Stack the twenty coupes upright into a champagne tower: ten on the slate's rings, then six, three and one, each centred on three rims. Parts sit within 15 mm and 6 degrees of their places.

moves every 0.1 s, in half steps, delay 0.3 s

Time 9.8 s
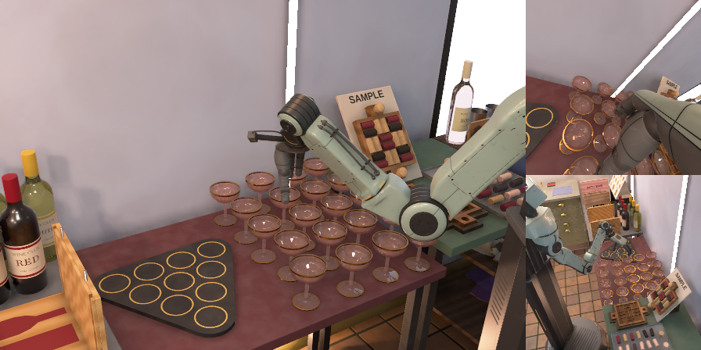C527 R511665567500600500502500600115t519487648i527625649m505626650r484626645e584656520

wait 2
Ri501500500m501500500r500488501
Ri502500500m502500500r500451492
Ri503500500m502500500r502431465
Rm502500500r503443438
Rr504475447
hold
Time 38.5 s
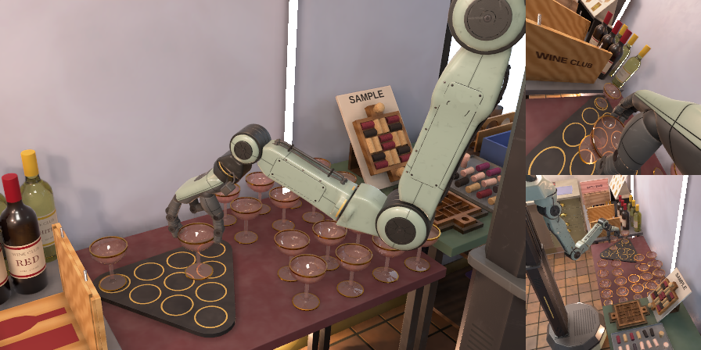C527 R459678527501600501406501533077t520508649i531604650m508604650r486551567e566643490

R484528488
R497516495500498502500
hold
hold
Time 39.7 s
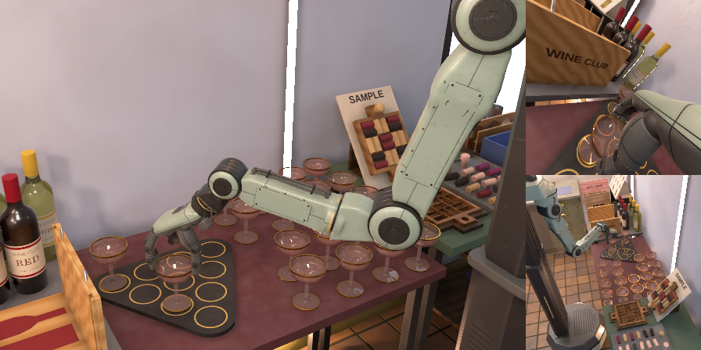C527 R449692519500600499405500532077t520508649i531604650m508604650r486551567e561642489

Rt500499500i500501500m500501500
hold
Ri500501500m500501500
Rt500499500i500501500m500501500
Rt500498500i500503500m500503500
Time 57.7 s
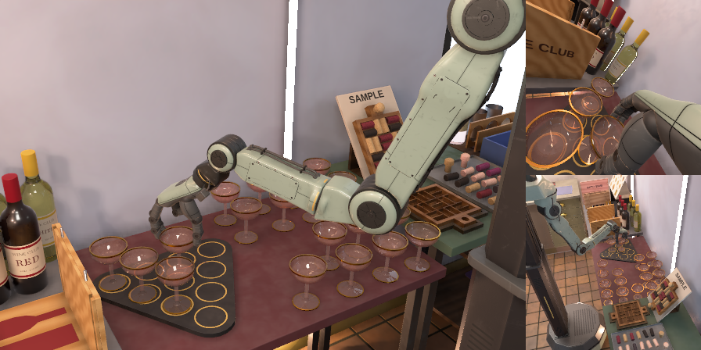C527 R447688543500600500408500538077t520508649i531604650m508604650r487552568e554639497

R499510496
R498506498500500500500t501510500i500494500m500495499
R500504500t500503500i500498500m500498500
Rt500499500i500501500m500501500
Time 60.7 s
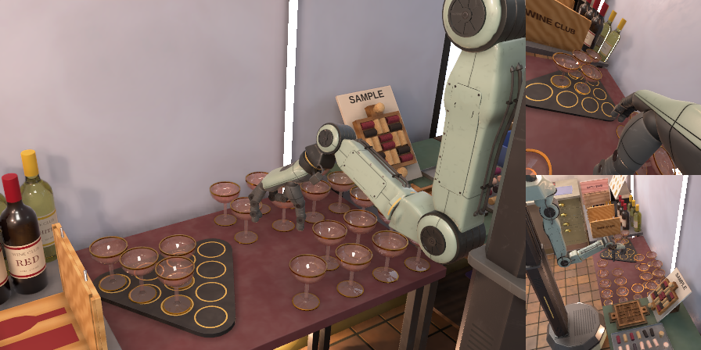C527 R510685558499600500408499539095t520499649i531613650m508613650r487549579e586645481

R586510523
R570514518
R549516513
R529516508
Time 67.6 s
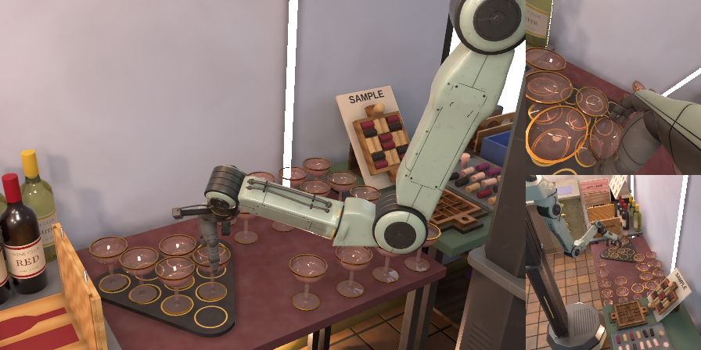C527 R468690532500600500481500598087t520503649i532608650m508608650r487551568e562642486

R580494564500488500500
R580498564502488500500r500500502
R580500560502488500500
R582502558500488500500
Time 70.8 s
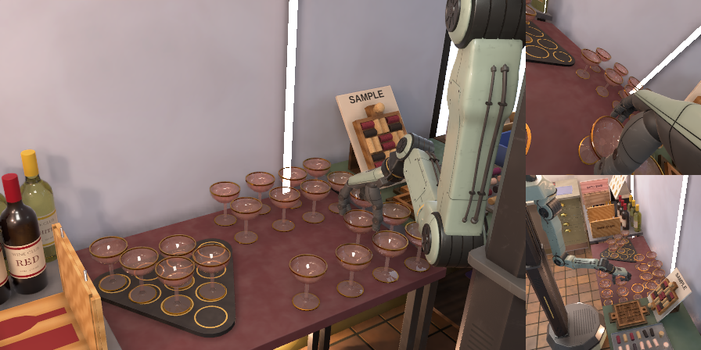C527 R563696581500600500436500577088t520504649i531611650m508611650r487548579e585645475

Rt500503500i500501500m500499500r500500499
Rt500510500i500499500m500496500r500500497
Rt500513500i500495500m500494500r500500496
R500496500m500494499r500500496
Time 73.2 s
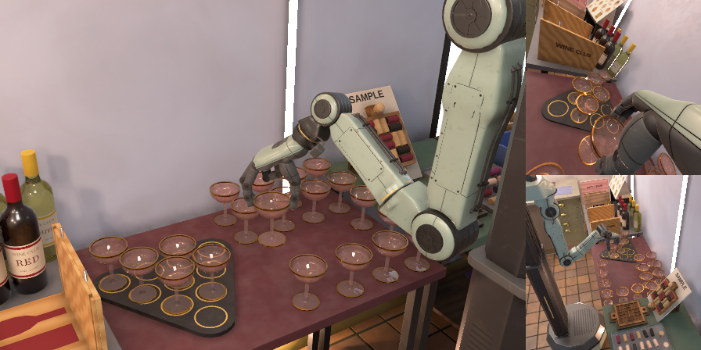C527 R501663542501600501403501523078t520508649i531605650m508605650r487552567e583645484

R432468423498476502500
R432470425498476502500
R432482425498476500500
R436504428498476502500
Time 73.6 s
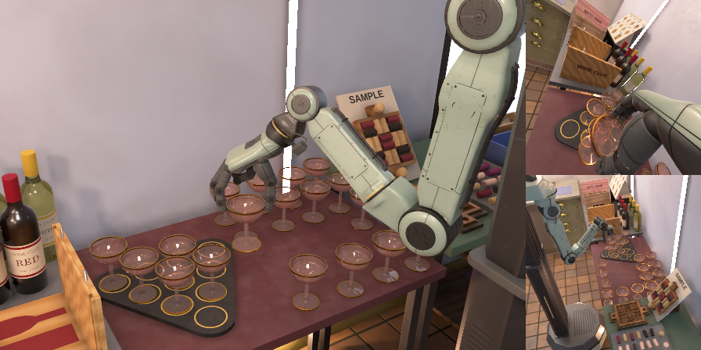C527 R486656525501600501400500504078t520508649i531605650m508605650r487552567e578645487

R453546447498474502500
R476582472498474502500
R491602491498476502500
R498604500500476502500
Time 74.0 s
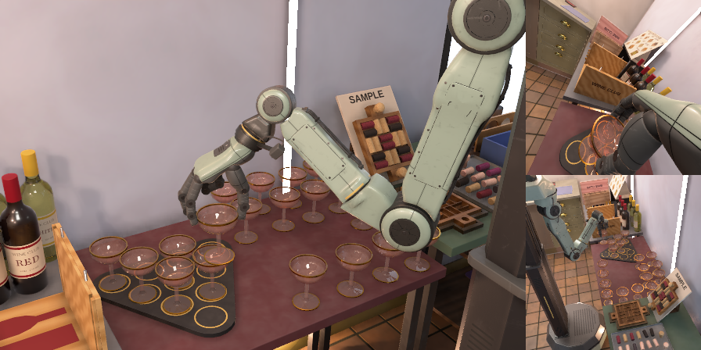C527 R472655510501600501401501486078t520508649i531605650m508605650r487552567e568643490

R500594502500476502500
R500578500500478502500
R500556502500486502500
R502536502500492500500
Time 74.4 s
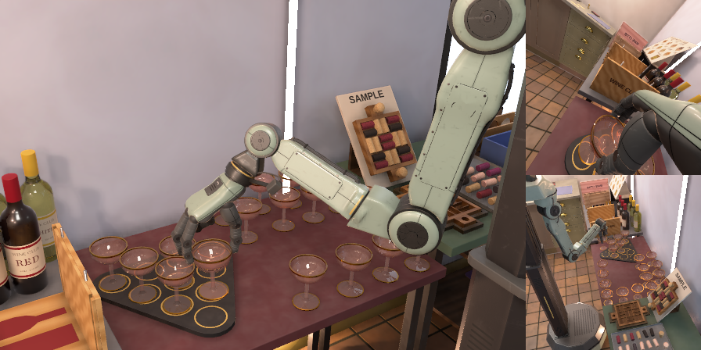C527 R470677507501600500406501467078t520508649i531605650m508605650r487552567e571644488

R502516500
hold
R500500500
hold
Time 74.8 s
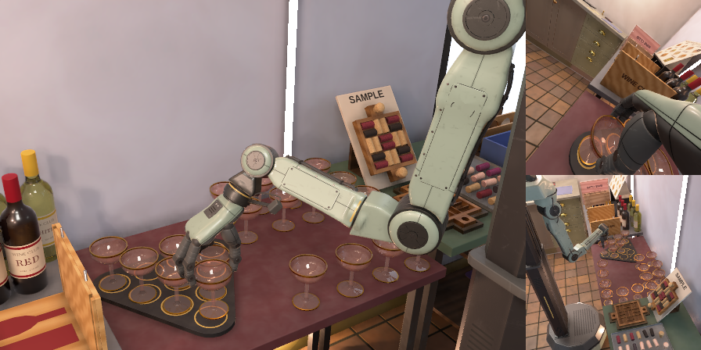C527 R470688507501600500410501457078t520508649i531605650m508605650r487552567e572644488

R500502502
R497512504500500502500
R495524503
R497524504
R497518504
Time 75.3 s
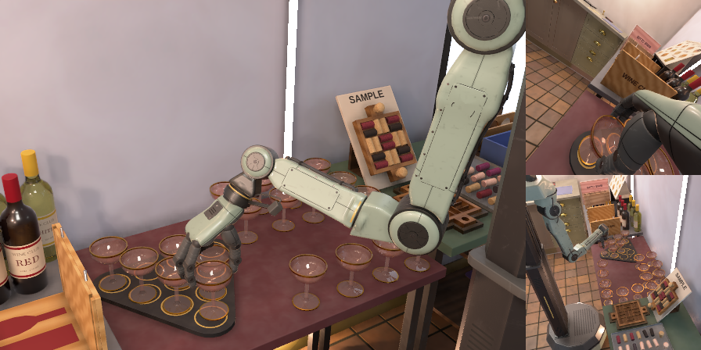C527 R470688507501600500410501457078t520508649i531605650m508605650r487552567e572644488

R497512504
R500506502t500509500i499496500m500494499
Rt500503500i500499500m500498500
Rt500499500i500501500m500501500
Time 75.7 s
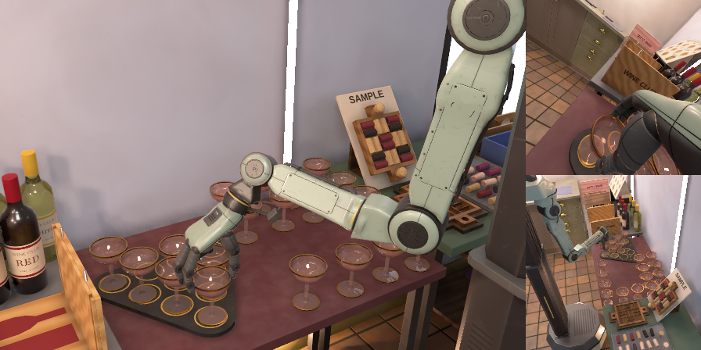C527 R470693508500600500410500457078t520508649i531605650m508605650r487552567e572644488

hold
Ri500501500m500501500
Rt500499500i500501500m500501500
Rt500498500i500503500m500503500
Rt500497500
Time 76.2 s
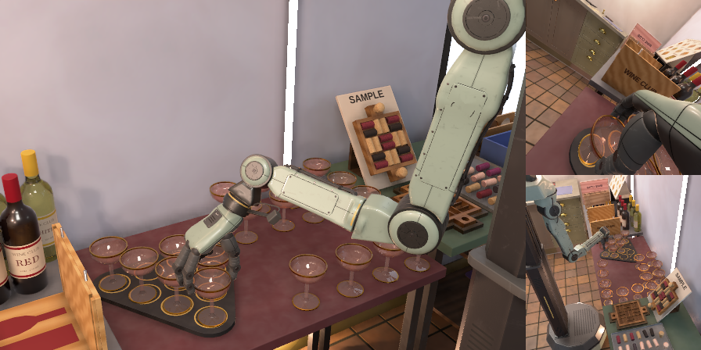C527 R470694508500600500410500457081t520506649i531606650m508606650r487552567e572644488

Ri500501500r500498503
Rt500499500r500497507
R500498500r500497508
R500484500r500499507
R503470505t500499500i500501500m500501500r500500505
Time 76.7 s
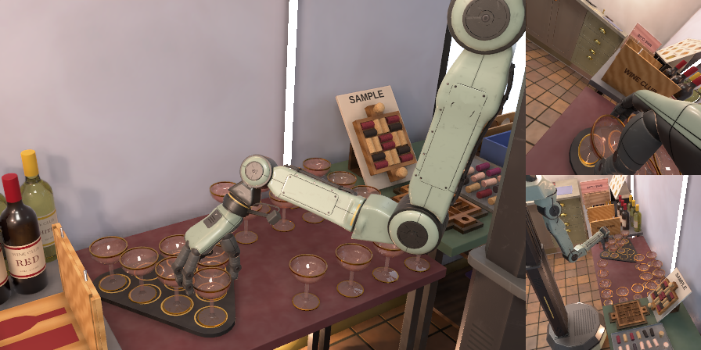C527 R470694508500600500410500457086t520503649i531609650m508609650r487551569e572644488

R519462521500506500500t500496500i500505500m500505500
R540462542500512500500r500500502
R558472559500514500500
R571486571500514498500
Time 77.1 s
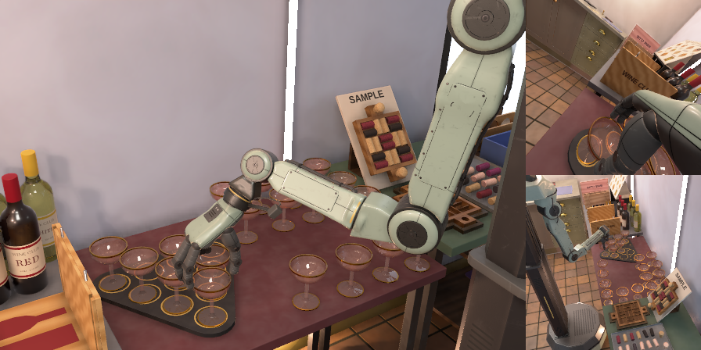C527 R470689509500600500409500458088t520503649i531609650m508609650r487549578e572644488

R574496577500514498500
R574500577500516498500
R574502577500516498500
R574502577500514498500
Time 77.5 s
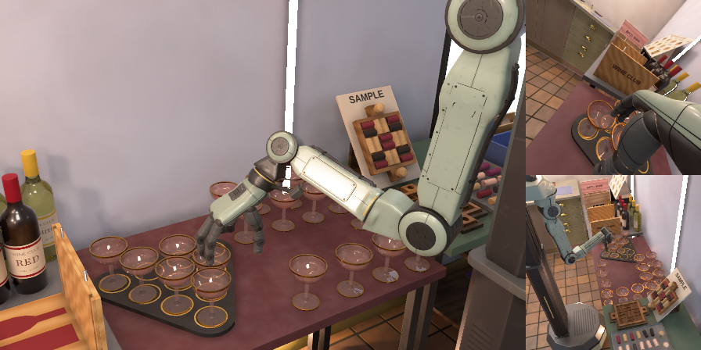C527 R483684523499600500405499468095t520500649i531613650m508613650r487549579e577645487

R576502578500514498500
R575502580500516498500
R575502580500516498500
R574502577503516496500
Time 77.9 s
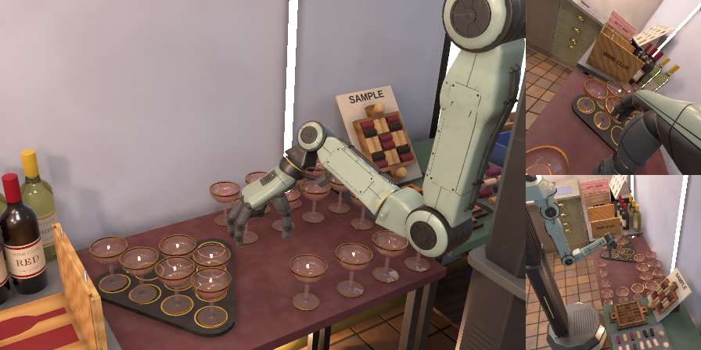C527 R500684540499600499402499479095t520500649i531613650m508613650r487549579e581645486

R574504577503516496500
R575502580500514498500
R575502580500514498500
R574502577500516498500
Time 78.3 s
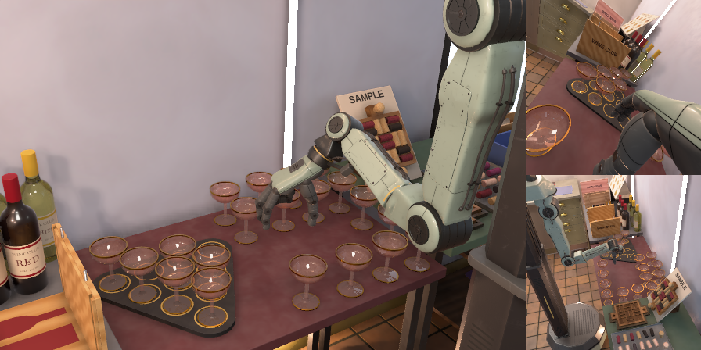C527 R516684557499600500400499491095t520500649i531613650m508613650r487549579e582645489

R574502577500516498500
R573502579503514496500
R573502579503514496500
R576502578500516498500
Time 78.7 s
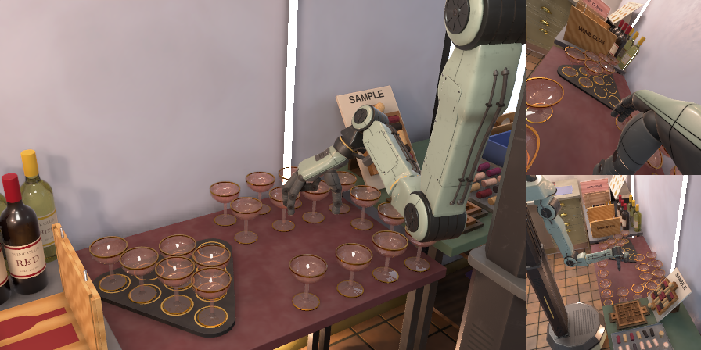C527 R532685575499600499400499503095t520500649i531613650m508613650r487549579e582644496

R576500578500516498500
R574500577502516498500
R574502577502516498500
R572506575500514498500
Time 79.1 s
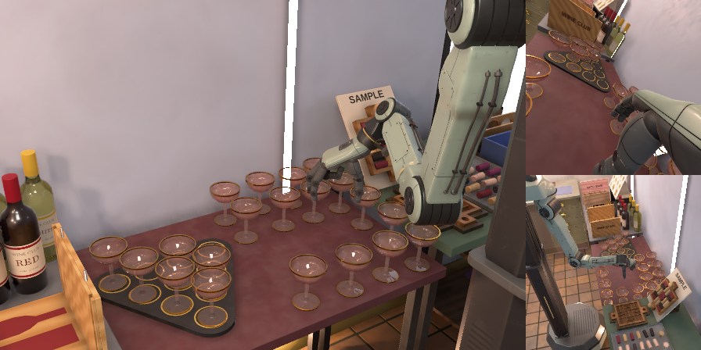C527 R549685592499600499401499514095t520500649i531613650m508613650r487549579e584642507

R563508568500514498500
R552510556502514498500
R537512538502510498500
R521512521502506498500
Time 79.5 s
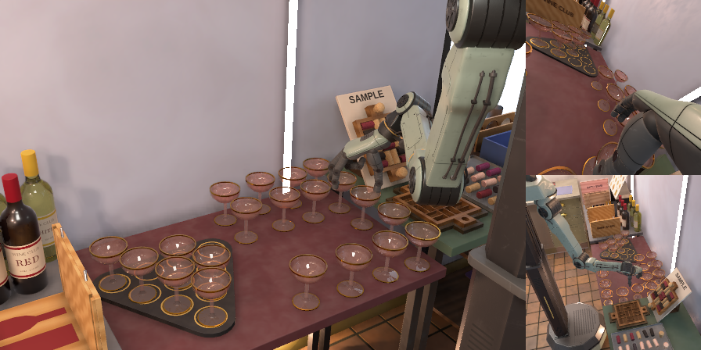C527 R565686609499600499403500525095t520500649i531613650m508613650r487549579e588638520

R509508509
R502504502500502500500
hold
hold
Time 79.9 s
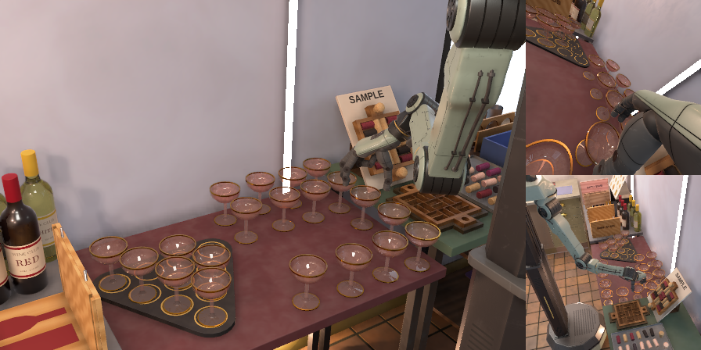C527 R572689616500600500405500532095t520500649i531613650m508613650r487549579e591634526

R498514500
R498528500t500501500i500499500m500498500
R498532500i500498500
R500526500t500503500i500499500
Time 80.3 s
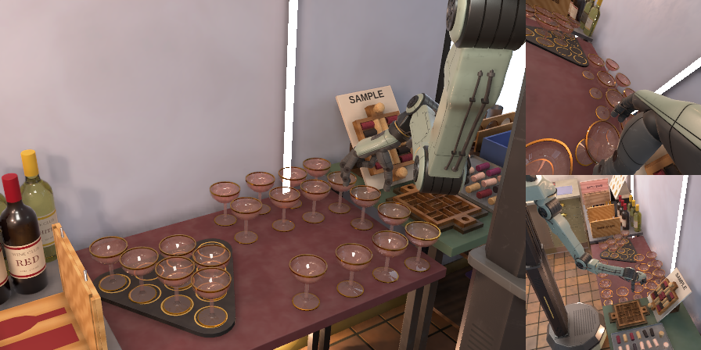C527 R572689617500600500405500532095t520500649i531613650m508613650r487549579e591634527

R500518498t500506500i500496500m500496500
R500508500t500508500i500493500m500493500
R500502500i500490500m500490500
R500500500t499501500i500495500m500495500
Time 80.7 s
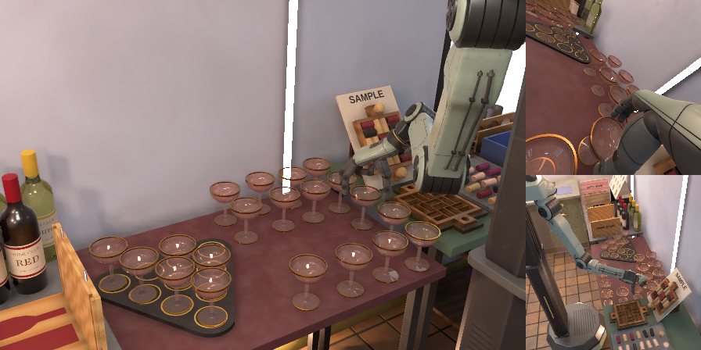C527 R572696617500600500405500532091t520502649i531612650m508611650r487549579e591634527

Rt500503500i499500500m499500500
Rt500509500i499500500m500499500r500500499
Rt501514500i500497500m500496499r500500496
Rt500514500i500494500m500494499
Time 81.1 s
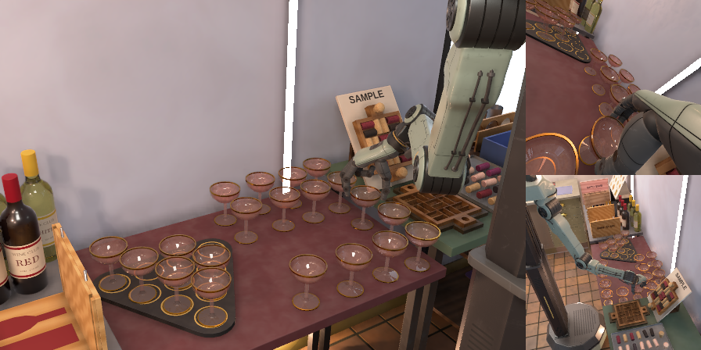C527 R572696617500600500405500532080t520505648i531604650m508605650r487549579e591634527

R500498500t500514500i500492500m500492499r500500496
R500484500r500500497
R494470497r500500497
R474466486r500501497
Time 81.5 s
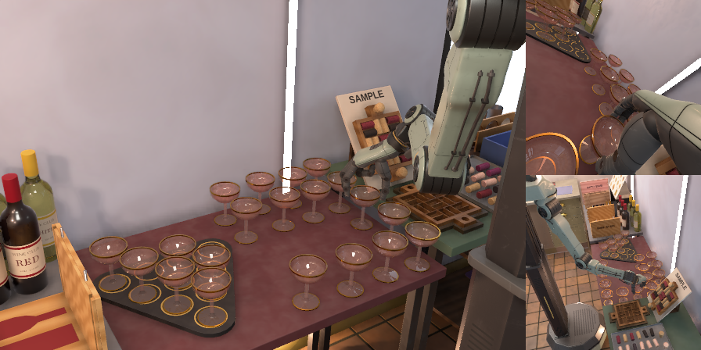C527 R572696616500600500405500532078t520509648i531605650m508606649r487549576e591634527

R450466470
R429474459t501514500r500501497
R416482451
R412488449500498500500r500501497
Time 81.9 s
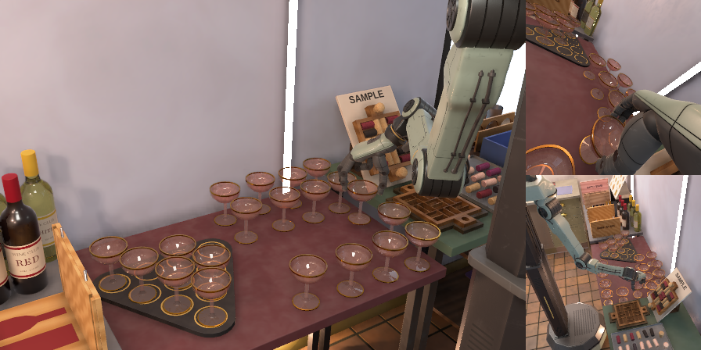C527 R568690614500600500405500532078t519509649i531605650m508605650r487549572e590635525

R410492449
R410494449
R410494449
R410496449
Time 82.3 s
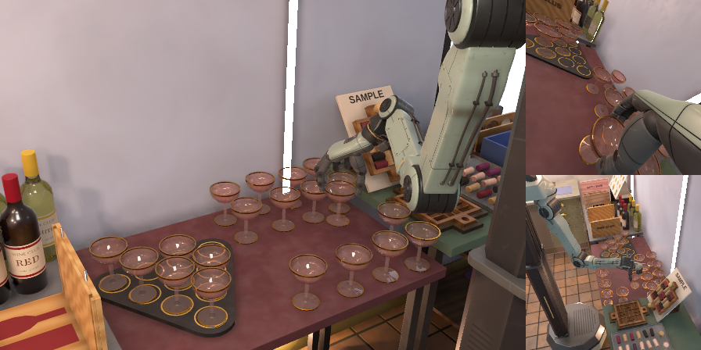C527 R549686604501600500405501532078t519509649i531605650m508605650r487551568e584639515

R412496449
R412498449
R410498451
R410498449
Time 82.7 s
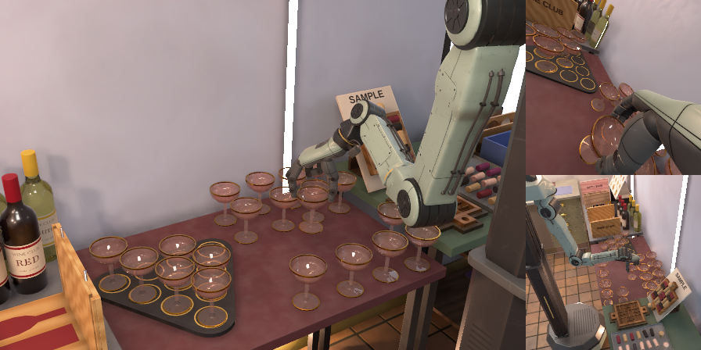C527 R529686592501600500405501532078t520509649i531605650m508605650r487551568e580642506

R411498447
R410498449
R410498449
R412498449
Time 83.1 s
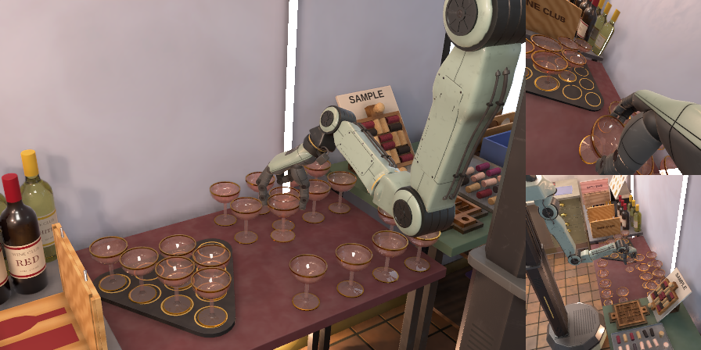C527 R510685581501600500405501532078t520509649i531605650m508605650r487551568e577643500

R412500449
R412502451
R414502451
R423504457
